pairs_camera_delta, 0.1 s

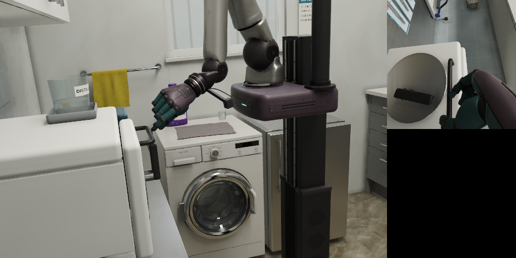R -96 -7 988, -66 71 24, -27 7 -96, 21, tips 15 21 124, 16 72 125, 6 44 74, -10 40 65, -21 39 59. Camera 564, -7 -96 -26

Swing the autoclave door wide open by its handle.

position x=-10 y=-13 z=+5 rotation rx=-3.3 ry=+7.6 rz=-8.6 grip=-5 thumb thumb_x=+0 thumb_y=+2 thumb_z=+0 index index_x=-1 index_y=-2 index_z=+0 middle middle_x=+0 middle_y=+0 middle_z=+0 ring ring_x=+0 ring_y=+1 ring_z=+0 little little_x=+0 little_y=+0 little_z=+0
